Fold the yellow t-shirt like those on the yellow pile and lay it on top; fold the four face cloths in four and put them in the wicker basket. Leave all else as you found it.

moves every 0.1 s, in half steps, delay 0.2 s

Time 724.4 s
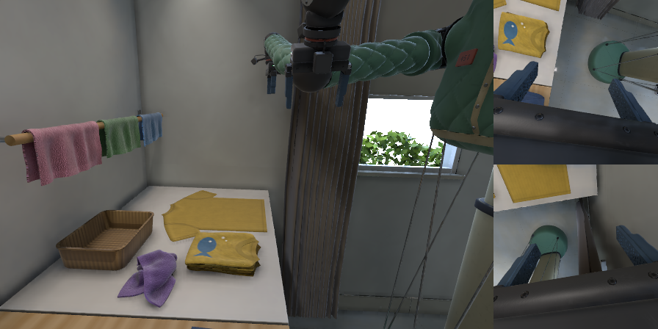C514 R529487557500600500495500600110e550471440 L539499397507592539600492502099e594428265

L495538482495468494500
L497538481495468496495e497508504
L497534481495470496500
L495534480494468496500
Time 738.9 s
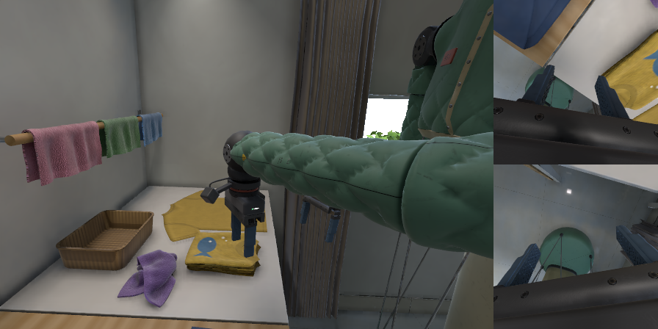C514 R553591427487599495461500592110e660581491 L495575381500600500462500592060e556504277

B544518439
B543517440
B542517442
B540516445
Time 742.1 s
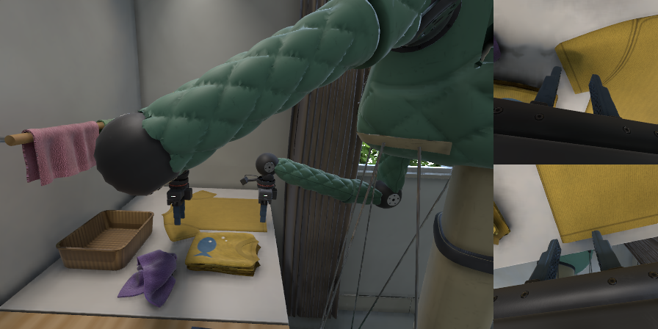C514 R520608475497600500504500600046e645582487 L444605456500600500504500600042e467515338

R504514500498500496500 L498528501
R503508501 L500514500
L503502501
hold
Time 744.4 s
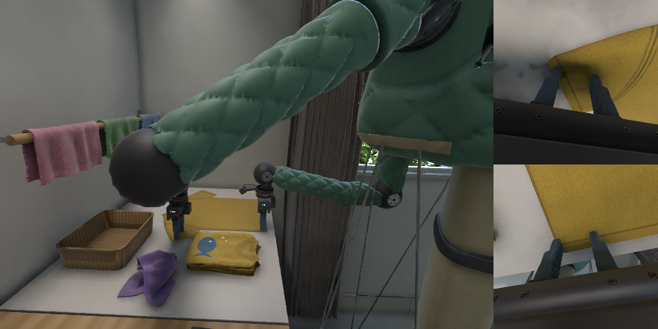C514 R520616475500600500504500600040e645582486 L443616456500600500504500600042e469519340

R503500501 L502498499
L502500499
R503500501 L503500501
hold
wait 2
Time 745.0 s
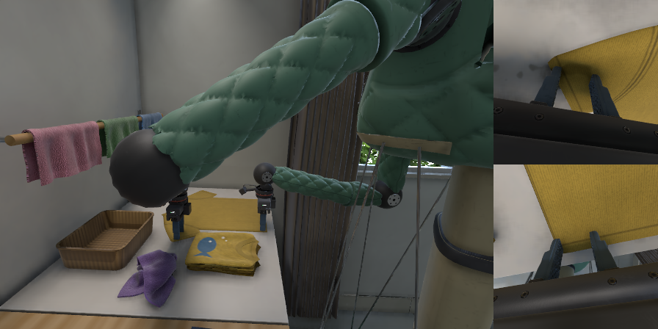C514 R520616475500600500504500600040e645582486 L443616456500600500504500600042e469519340

R502500499 L502498499500500500497
R502502499 L502500499500500500508
L503500501500500500490
hold
hold
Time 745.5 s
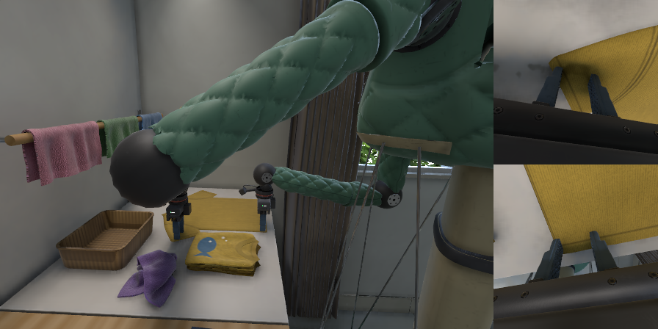C514 R520617475500600500504500600040e645582486 L443617456500600500504500600040e469519340

L502498499500500500509
hold
hold
hold
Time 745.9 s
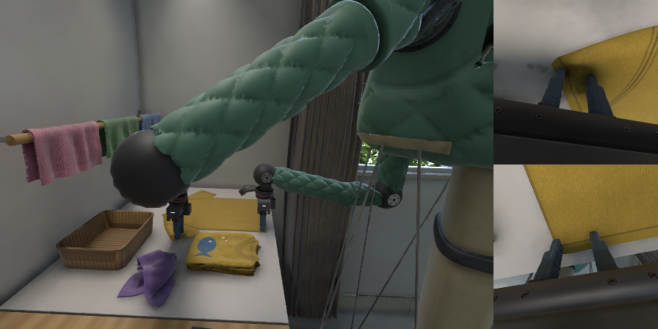C514 R520617475500600500504500600040e645582486 L443617456500600500504500600038e469519340

hold
L501498502
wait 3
R503500501 L503500501
L503502501
R503500501
hold
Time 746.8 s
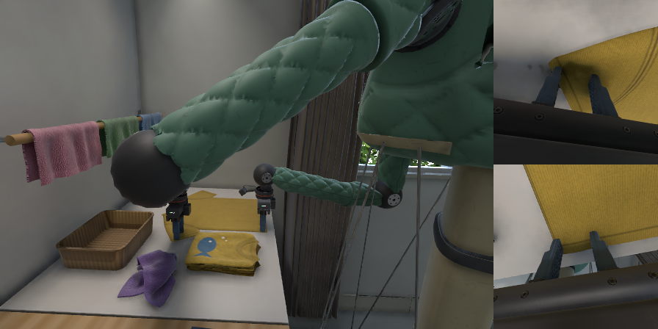C514 R520617475500600500504500600040e645582486 L442617456500600500504500600040e469520340

R503500501
hold
hold
R503502501
R503504501
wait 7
R504502503500500500496 L503502501500500500496
R504502503500500500490 L502502504500500500492
R503502505 L503502505
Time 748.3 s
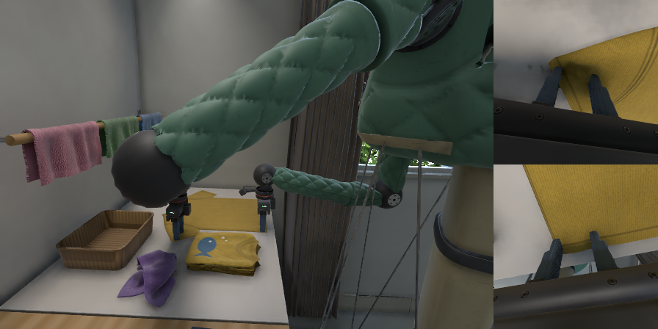C514 R520617475500600500504500600040e645582486 L442617456500600500504500600040e469520341

R503502505500500500497 L504502507501500502496
R504502507 L504502507
R503502505500500500497 L505502506500500500496
R504502507 L505502506
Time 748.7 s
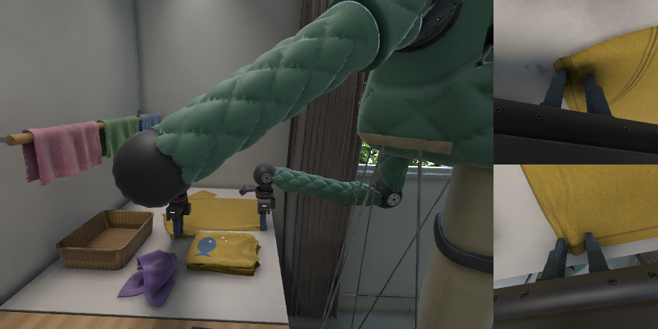C514 R520617476500600500504500600027e645582487 L442617457500600500504500600028e469520341

R504502507498500501496 L504502507500500500496
R504502507 L504502507
R503502505500500500496 L504502507501500502496
R504502507 L504502507
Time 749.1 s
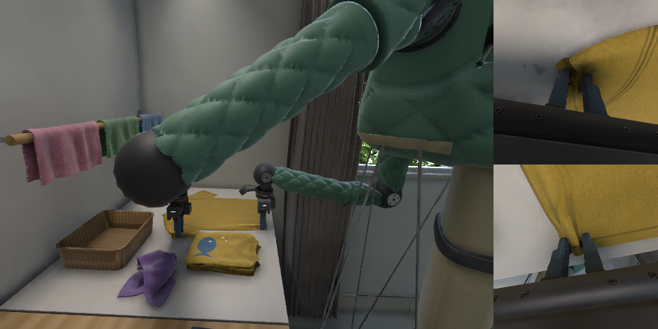C514 R521617477500600500504500600020e645582487 L442617458500600499504500600020e469520342

R504502507500500500496 L504502507500500500496
R502502508 Le497498513
R502502508500500500497 L503502505502500499497
R504502507 L504502507
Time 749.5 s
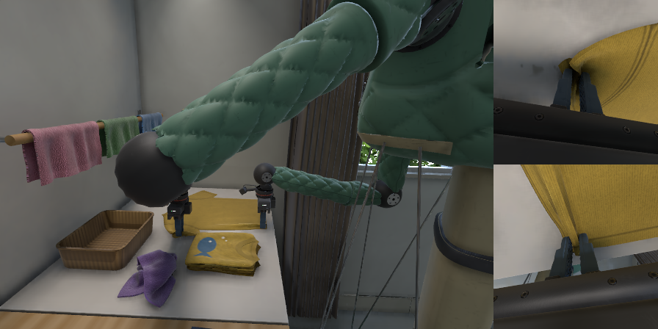C514 R521617478500600500504500600012e645581488 L443617459500600499504501600012e468520344

R504502507500500500497 L504500507500500500497
R504502507
R504502507500500500503 L503502505
hold
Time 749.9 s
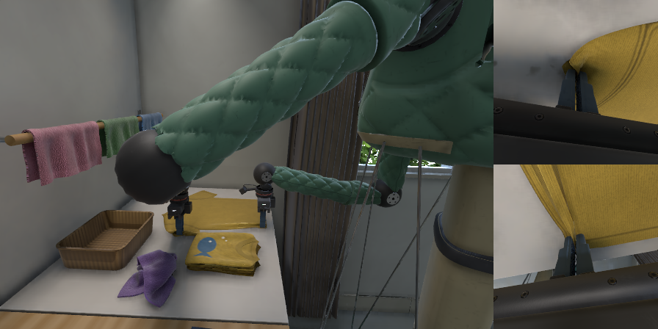C514 R521617479500600499504501600004e645581488 L443617460500600500504500600004e468520345

R503502505501500502495
hold
hold
hold
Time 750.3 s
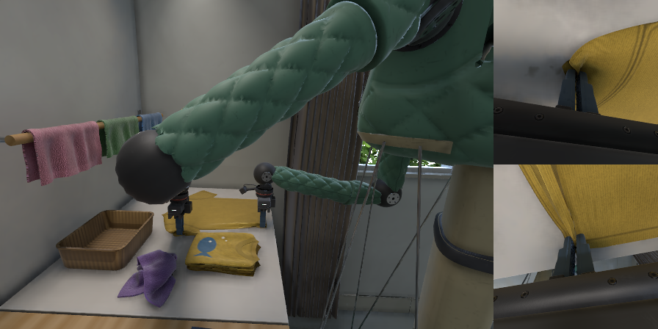C514 R521617479500600500503500600003e646581489 L443617461500600500504500600004e468520345

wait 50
R504500503497500499500 L504492503498500501500
R504496503496500500500 L504482503494500501500
R504492503491502500500 L503472505492500502500
R504490503489502501500 L504468507491500500500
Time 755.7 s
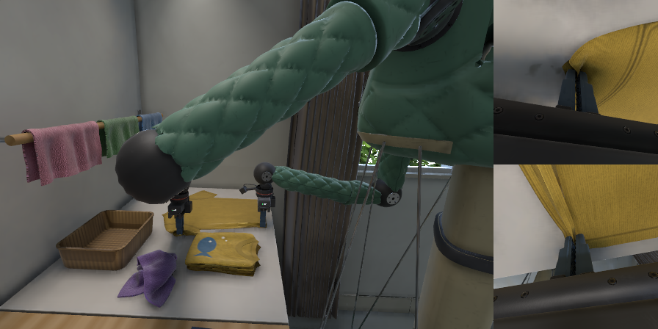C514 R521617479500600498503502600003e646581489 L443616461500600498504502600004e468520345

R504488503489500501500 L505464509489500501500
R502488504489500501500 L504462512489500501500
R503488505489500501500 L504462516487500502500
R503488505487500500500 L504462521487500500500
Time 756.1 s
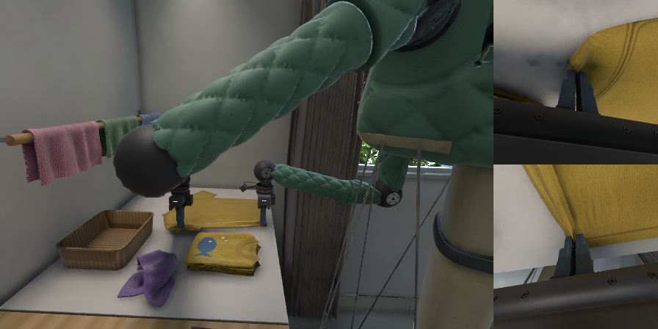C514 R521615480500600490504510599003e646581488 L443609463500600491504509599004e466518349

R504488507487500500500 L503460528487500500500
R503488510485500501500 L503460532487500500500
R504488512485500501500 L505464536485500501500e483492565
R504488512485500501500 L503464541483500502500
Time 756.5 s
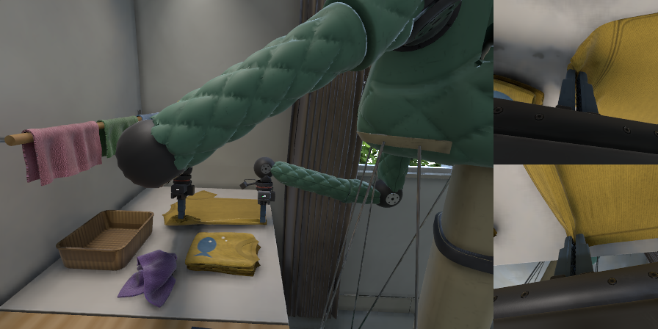C514 R521613481499598481504519598003e646581488 L443602468500598481504519598004e463517357

R502488513485500501500 L505468545483500502500
R503488514483500502500 L505468549485500501500
R504488516483500502500 L505472554485500501500
R504490516482500500500 L506478555482500500500
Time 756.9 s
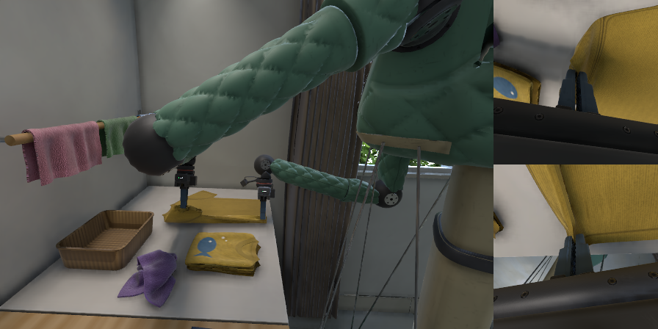C514 R521611484499596472504528596003e646581487 L443596475499596471503529596004e461515367

R502492517482500500500 L507484562482502500500
R502494517482500500500 L505486563483502502500
R504494516485500501500e489498514 L504492561483500502500
R504494516485500501500e490498525 L505494558485500501500
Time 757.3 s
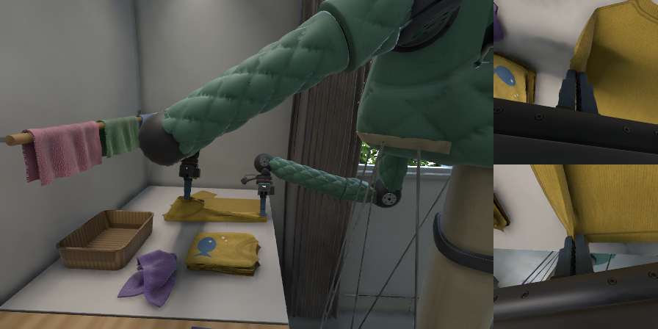C514 R521610487499592460504540592003e645581488 L444593487499592460504540592004e461515385

R504496512489500501500e491498522 L505498536489500501500
hold
L502496499
hold
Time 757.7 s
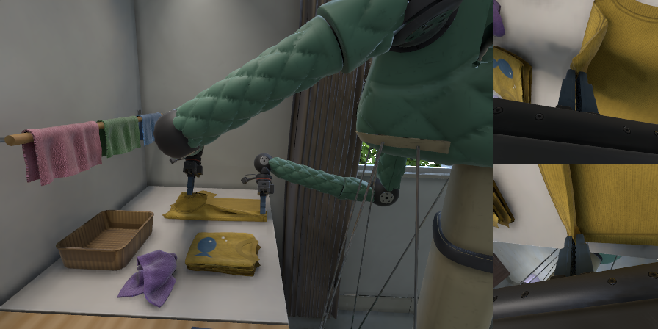C514 R521609490498588452503548588003e645581490 L444593497499588452504548587004e463515401

hold
hold
R501500502 L500498500
hold
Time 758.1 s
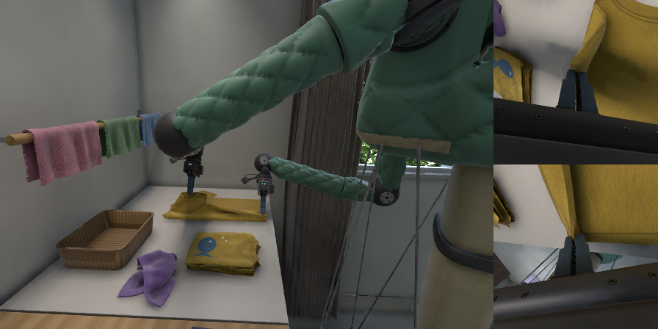C514 R521609490498588452503548588003e645581491 L444592497498588452504548588004e463515401

R502500499
hold
R502498499
hold
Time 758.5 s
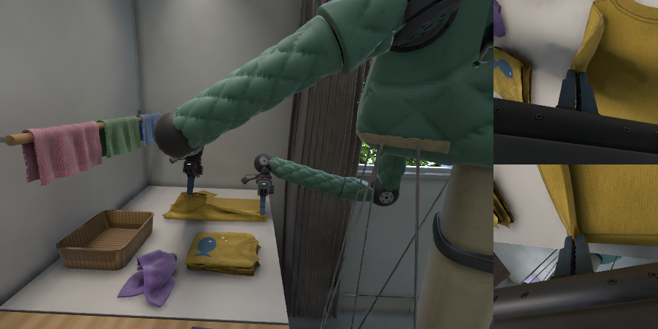C514 R521610490498588452503548588003e645581491 L444593497498588452504548588004e463515401

hold
hold
R503498505494500501500e490498516 L503502523494500501500
R502498513487500500500e491496527 L505508545487500502500e515482591
R503500519483500502500e491496536 L508512561485500501500e519472616
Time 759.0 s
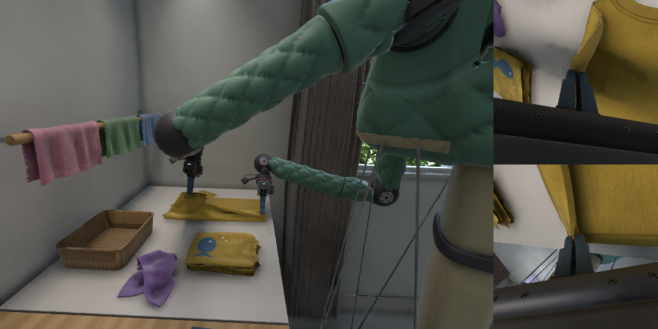C514 R521609490498588452503548588003e645581491 L444593497498588452504548588004e463515401

R505500518483500502500e492496533 L504516556483500502500e528478612
R505502513483500502500e494496532 L505520549485500501500
R504500512485500501500e491494531 L506520542485500501500
R502502508485500501500e491494531 L504522534485500501500
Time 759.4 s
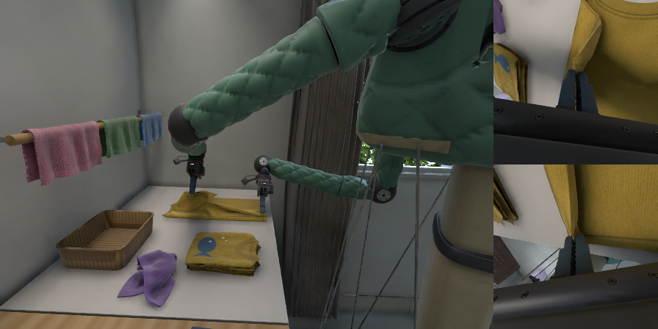C514 R521610493498582442503558582003e645580496 L444596508498581442503558581004e466511419

R501502506485500501500e489494532 L505526531487502500500
R501502506485500501500e489496532 L504528525487502502500
R503504505487500500500e491494531 L502526521487500502500
R501504502491500500500e490494530 L503526514492500502500
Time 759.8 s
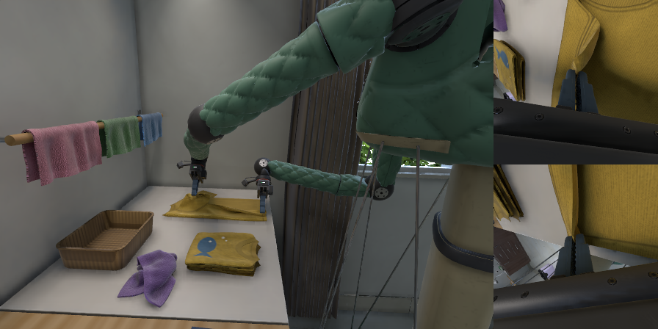C514 R521611495497575434503566575003e646579502 L445602516498575434503566575004e475512437

R501504502494500501500e492494529 L503526510496500500500
Re490496521 L503524505498502501500
R502502499 L502522504
L502520499
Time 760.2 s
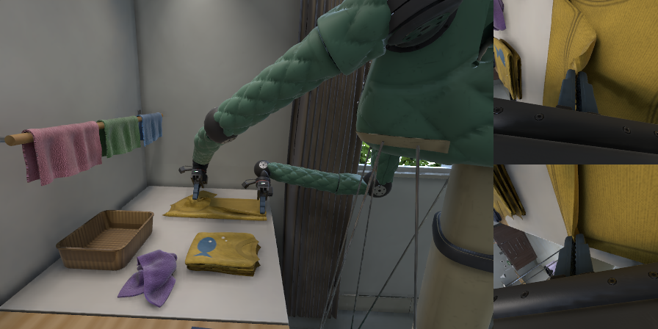C514 R521612497497571429502571571003e647578508 L445608520498571429503571571004e484513450

R501502497 L503516496
R499500498 L504508495
hold
hold
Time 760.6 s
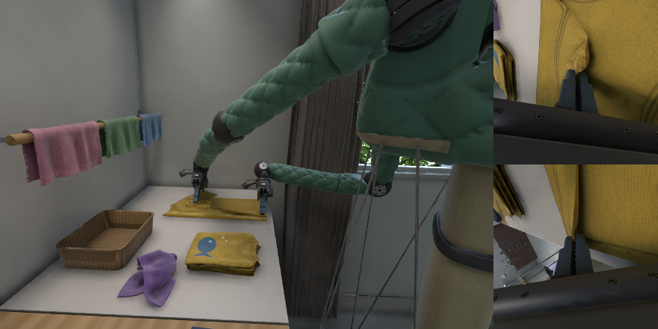C514 R521613497497571429502571571003e647578508 L445613521497571429503571570004e490515455

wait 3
R502496495
hold
R500496496
hold
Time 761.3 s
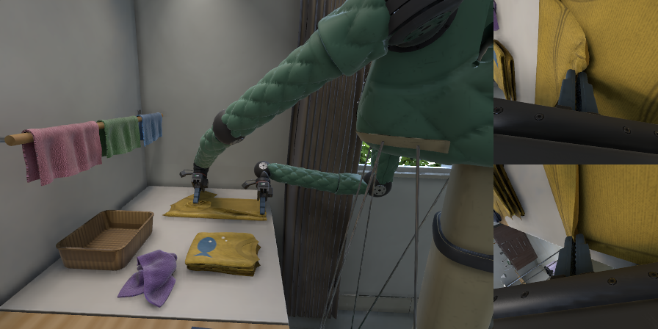C514 R521613496497571429502571571003e647578508 L445613521497571429503571571004e490515455

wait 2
R500496496500500500510 L503494492500500500508
R501494493500500500519 L502492490500500500518
R502490490 L503488487
R501488488 L502486486
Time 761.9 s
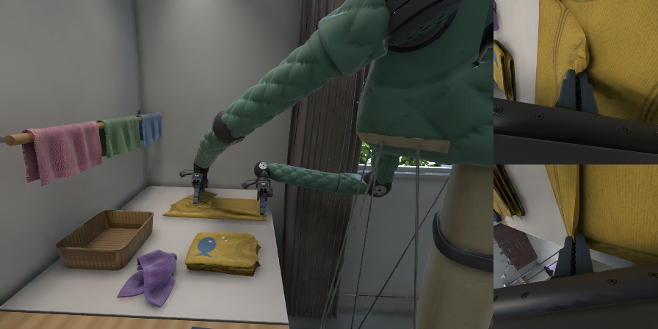C514 R521613496497571429502571571005e647578508 L445613521497571429503571570004e490515454

hold
hold
R502496504e488496517 L504494503
R501494511e489492532 L504492507
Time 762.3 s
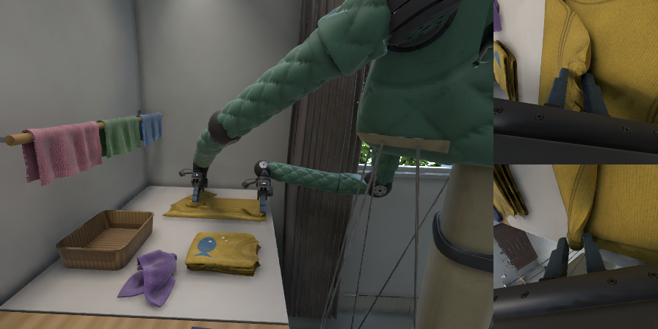C514 R521611495497571429502571571022e647578508 L445611519497571429503571571022e487515452

R502492517e490490543 L505490513
R501492520e490488543 L505492515
R501492520e489492532 L504490516
R502492517 L503488514
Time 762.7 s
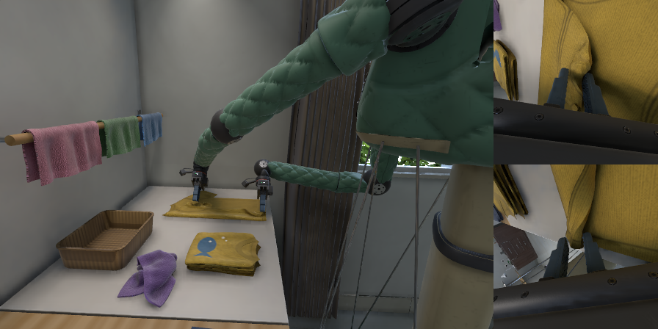C514 R521611497497571429502571571022e648577512 L445611521497571429503571570022e489514455

R503492514 L503490510
R501492511502500499500 L506488508
R501492506506500499500 L505484504506500499500
R500488500511500499503 L504474500512500501504
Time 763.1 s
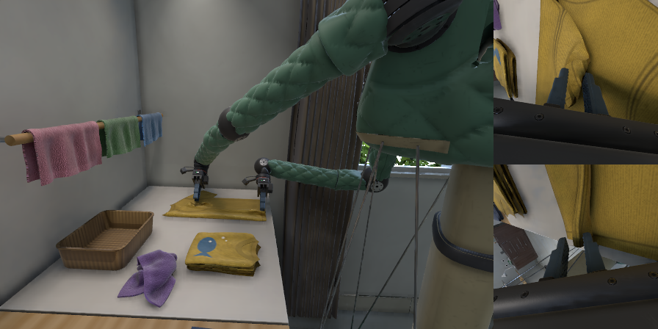C514 R522609501497571429502571571022e648576517 L445610526497570429503571570022e496512463

R499484498515500499500 L501468493518500500500
R500484496520500499504 L502464495520500499506
R501484497522500500500 L501462497521498498500
R503484501524500499500 L504462503523498497500e461488459
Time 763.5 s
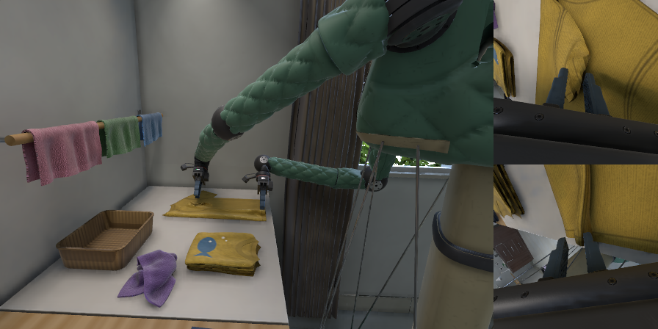C514 R521607502498576435503565576026e648575519 L445606527497576435503565576028e484511450

R504482503524500499500 L504464503524500499500e464488460
R502484504524500499504 L503466505524500499504
R501486502527500500500 L502468508526500498500
R500488504528500502500 L503470514528500497500
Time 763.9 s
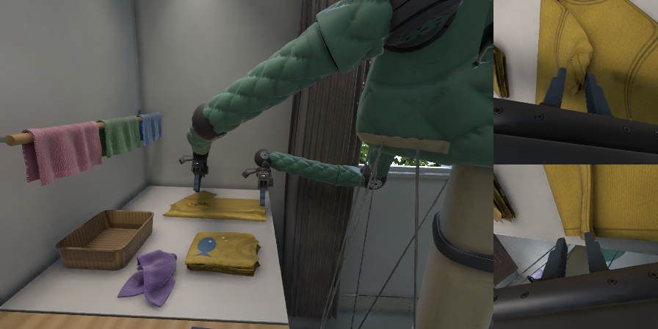C514 R522604503498586449503551586030e648574523 L445598528497586449504551586032e474509438

R500488504526500503500 L503470523528498497500
R499488507526502503503 L502470530526498498504
R498488510527502504500 L501472538527500500500
R499490512527500504500 L504474543527500500500
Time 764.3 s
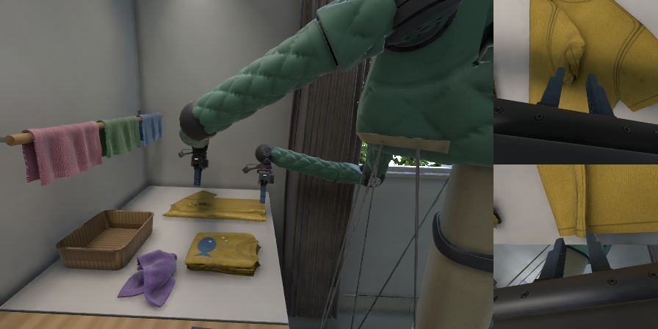C514 R522603504497593464503536593030e648573526 L446594532499593464504536593032e470509431

R499492512524500503500 L505478545526500498500
R499494512524502503500 L504478547524500499503e505496515
R499494512522502504500 L503482546522500500500
R498492510520500503503 L502484544520500499500
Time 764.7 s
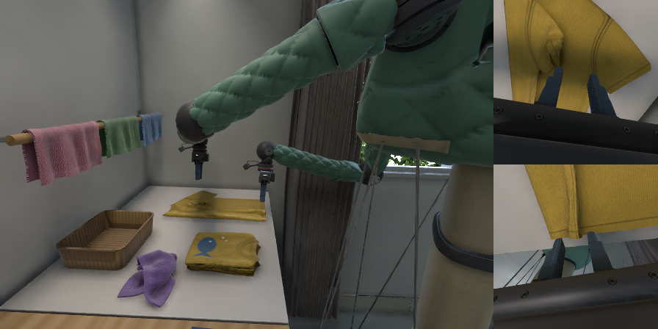C514 R521601506494598482503518598033e648571529 L446589541499598482504518598036e468509428

R497494513517500503500 L502490539517500498500
R496494513514500502500 L501490538515500499500
R496496513510500502500 L500496522509500500500
hold
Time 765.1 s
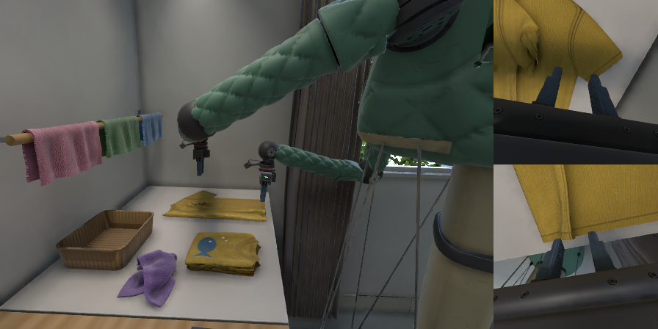C514 R522600508492600496504504600036e648571531 L446586550500600496504504600039e469509430

hold
hold
hold
hold
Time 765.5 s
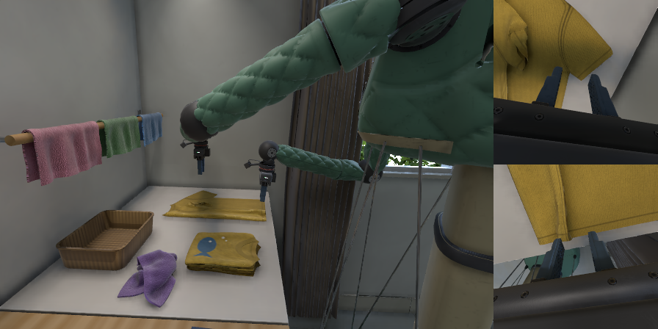C514 R521600509491600500503501600036e647570532 L446585553500600500504500600039e470509431

R496496506
hold
L498500496
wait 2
L501498497
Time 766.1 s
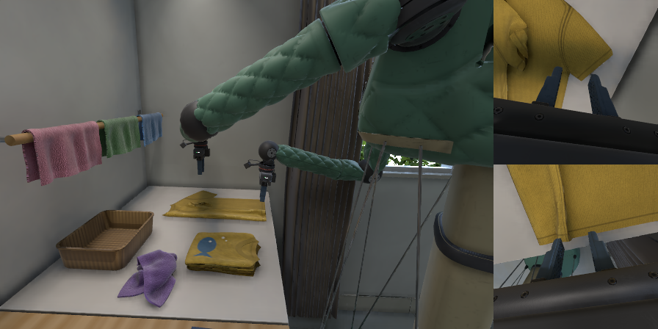C514 R521601509491600500503501600036e647570532 L446585553500600500504500600039e470509431

hold
Re493502495
Re494514470
Re495526437
Re496532421
Re493528416
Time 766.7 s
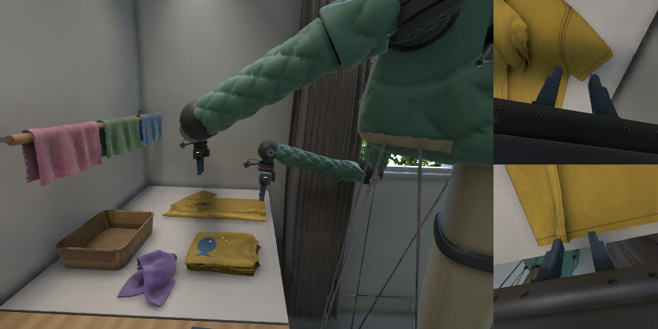C514 R520600510491600500503500600036e647571529 L446586553500600500504500600039e470509431

Re489526416
R504494494e483522419
Re479520419
Re478514426
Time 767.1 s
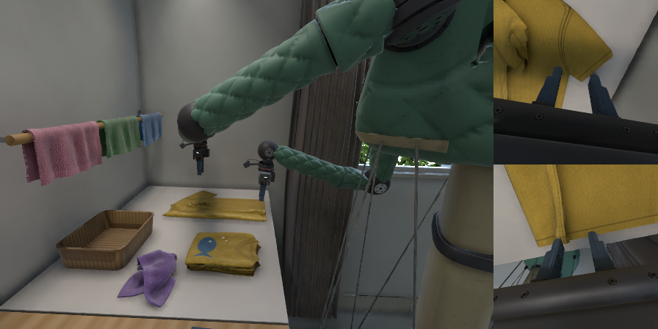C514 R521600510491600500503501600036e648578508 L446586553500600500504500600039e469509429

hold
R500498500
hold
hold
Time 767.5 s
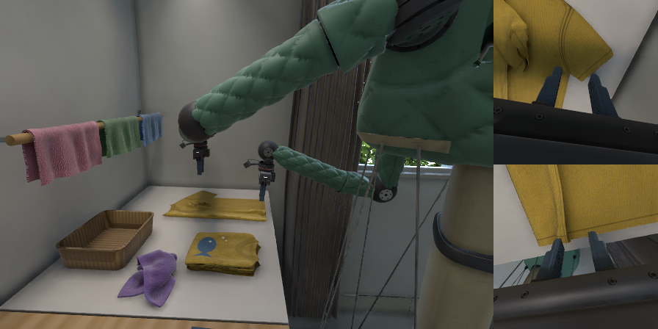C514 R521600510491600500503500600036e647580498 L446586553500600500504500600039e470509430

hold
hold
L499496494 B500501499
R498498496 L494496492 B500502497
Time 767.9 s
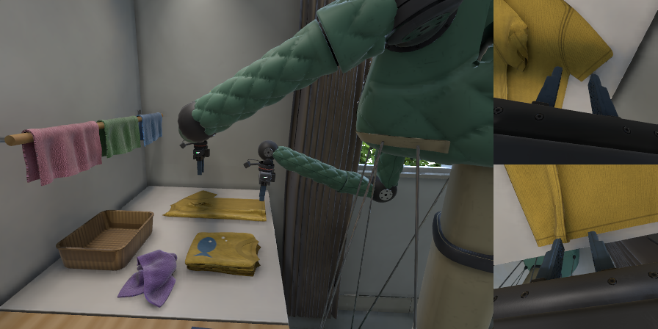C514 R521600510491600500503500600036e647580498 L446586553500600500504500600039e469509430

R493498495500498500500 L490496489500498500500 B499503494
R490496494500496500500 L487496484500496500500 B499504491
R490496494500496500500 L486496480500494500500 B498506488
R487496493500494500500 L479496477500494500500 B498508486
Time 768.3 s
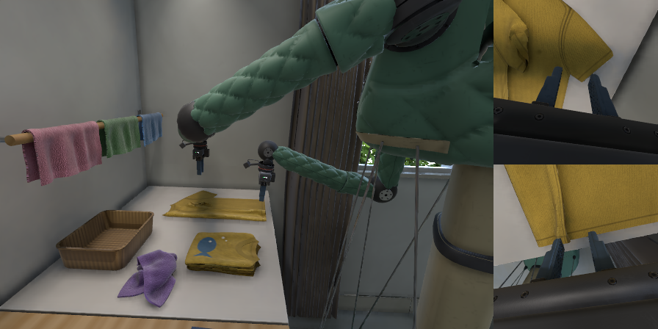C514 R520600510491600500504500600036e647580497 L446586553500600499504501600039e469509430

R486496489500494500500 L475496472500494500500 B498509484
R483496488500492500500 L470496468501492502500 B497510482
R481498489500492500500 L470498468500492500500e492496488 B497511480
R481498489500490500500 L469496466500492500500e491494487 B497512478
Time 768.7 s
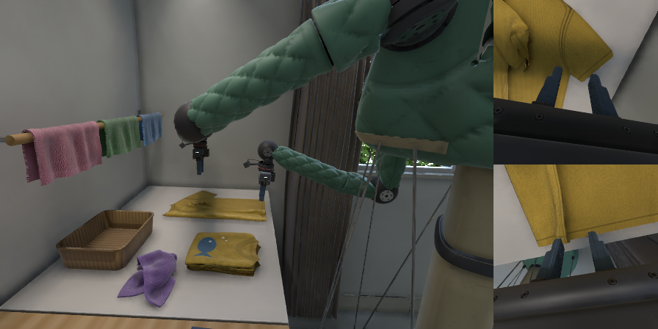C514 R520600510491600500504501600036e646580493 L445586552500600500504500600039e466510429

R481496489500490500500 L467494465500490500500e492496484 B497512477
R479496490500490500500 L466498464500490500500e494500483 B496513476
R478498489501492502500 L465498462500490500500 B496513476
R478498487501490502500 L465496462500490500500 B497514475
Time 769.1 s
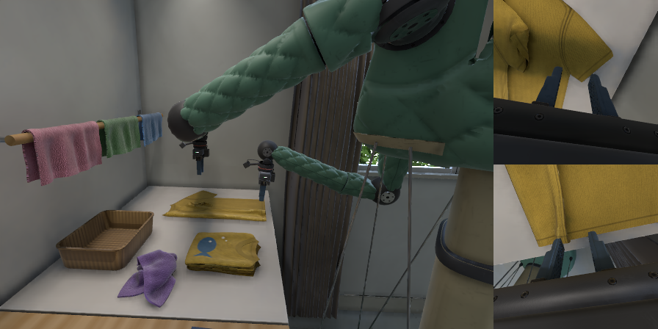C514 R520600510492600500503500600036e645580490 L446586553500600500503500600039e463509428

R478498489500490500500 L466496464500490500500 B497513476
R479496490500490500500 L466496464500490500500 B497513476
R479498490500490500500 L467498465500492500500 B496513476
R482498491500492500500 L469496466500492500500 B497512477
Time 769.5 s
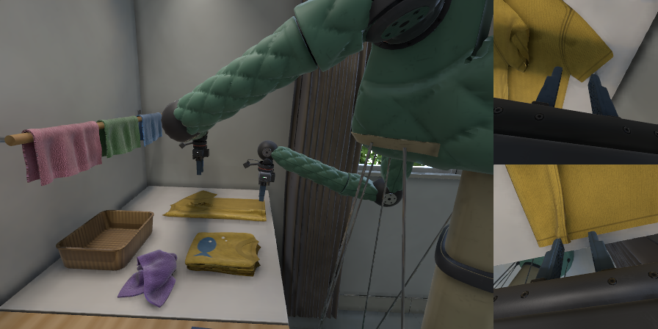C514 R520600510491600500504500600036e645579485 L445586552500600500503500600039e458509428

R484496490500492500500 L472496467500492500500e491498487 B497511479
R485496492500492500500 L474496471500492500500e492496488 B497510481
R487498493500494500500 L477496476500492500500 B497509483
R490498494501494502500 L483496480500494500500 B498508485
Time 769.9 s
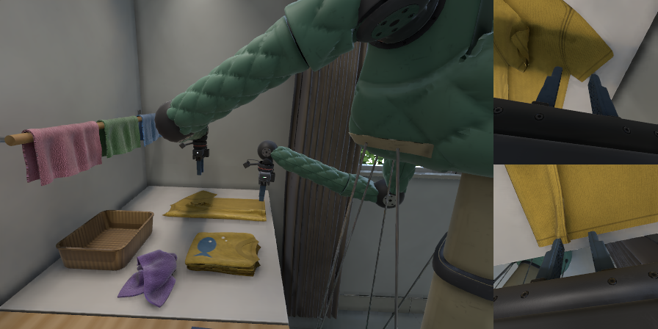C514 R520600510492600500503500600036e644579481 L445586552500600500504500600039e454509427

R491498496 L484496481501496502500 B498507488
R494496496500496500500 L488496486501496502500 B499506490
R496496497 L492496488 B499504493
R499496498500498500500 L497496495500498500500 B499503495
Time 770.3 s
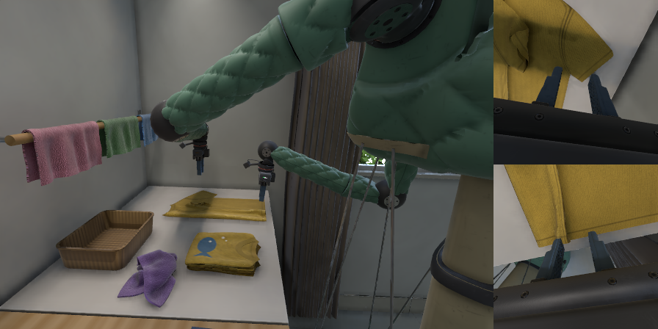C514 R520601510491600500504500600036e644579477 L446586552500600500504500600039e451509427

R500498500
hold
L502496499
hold
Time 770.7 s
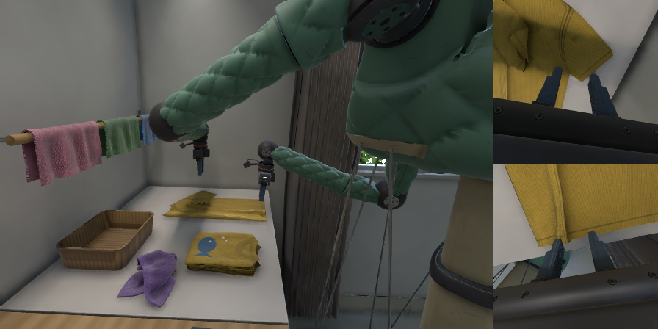C514 R520600510492600500504500600036e643578476 L446586553500600500504500600039e450509427

hold
L502496495500500500503
R504500494 L502498477
R504502487500500500505 L501500457
R506506481 L501506441
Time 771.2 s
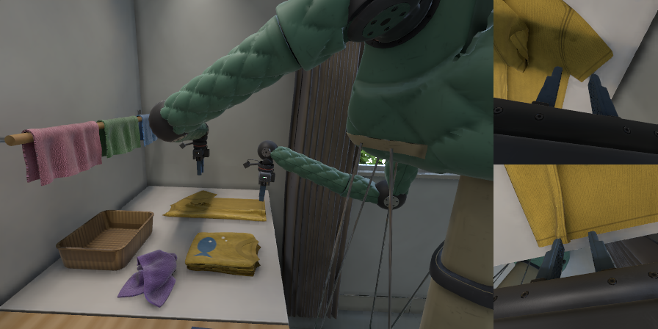C514 R520600510492600500504500600036e643578476 L446586552500600500504500600039e449509425

R507508478500500500508 L502510434
R507510478 L500518430
R505512479499500498504 L499522431500500500505
R505514484 L500530435e490510454
